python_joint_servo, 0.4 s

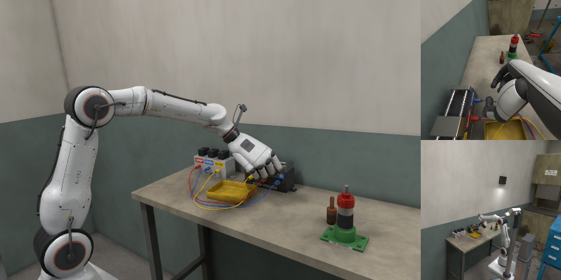R joints 13 14 95 -57 58 115, 702 -259 969, 59 -3 -80, -29 -94 -18, 16, tips 24 41 154, 24 93 157, 9 62 103, -14 58 91, -31 57 81. Torso joints 365. Base. Camera -213 -705 1355, 77 59 -24, 59 -80 -8
arm.servo_j([0.227, 0.245, 1.659, -1.003, 1.012, 2.016])
arm.gripper.move(0.016)
arm.move_thumb(0.024, 0.041, 0.154)
arm.move_index(0.024, 0.093, 0.157)
arm.move_middle(0.009, 0.062, 0.103)
arm.move_ring(-0.014, 0.058, 0.091)
arm.move_little(-0.031, 0.057, 0.081)
torso.move(0.365)
base.move(0.000, 0.000, 0.000)

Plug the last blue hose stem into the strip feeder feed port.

arm.servo_j([0.160, 0.112, 1.856, -1.221, 1.028, 2.556])
arm.move_middle(0.009, 0.062, 0.105)
arm.move_ring(-0.014, 0.057, 0.094)
arm.move_little(-0.030, 0.056, 0.084)
